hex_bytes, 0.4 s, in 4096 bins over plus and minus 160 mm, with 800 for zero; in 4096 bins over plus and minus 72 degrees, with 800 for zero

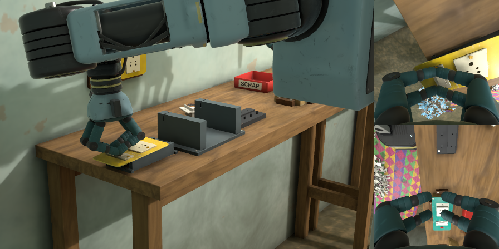R 265 290 1483, 0 100 0, -79 0 62, 14, tips 19 -15 109, 19 15 109, -19 15 109, -19 -15 110. L -142 408 1055, 9 99 -6, 88 -5 47, 0, tips 19 5 108, 19 -7 109, -19 -5 108, -19 5 108. Base. Camera 434, 0 31 95, 100 0 0

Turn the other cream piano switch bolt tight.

800800800800800800E13800800800800800800800800800800800800800800800800800800FA38008C18748006F28BB8006ED8BD8009128BD800800800
